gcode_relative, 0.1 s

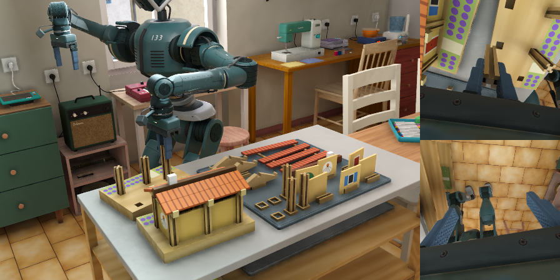R 350 -225 355, 0 0 -100, 0 -100 0, 110. L 461 434 184, 0 -1 -100, -15 -99 1, 19. Base. Camera 1275 1344 718, -69 -62 -38, -65 76 -4

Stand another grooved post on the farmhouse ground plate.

T2 G91 G1 X20.1 Y-9.4 Z-1.9 A0.0 B0.0 C0.7 S0.3
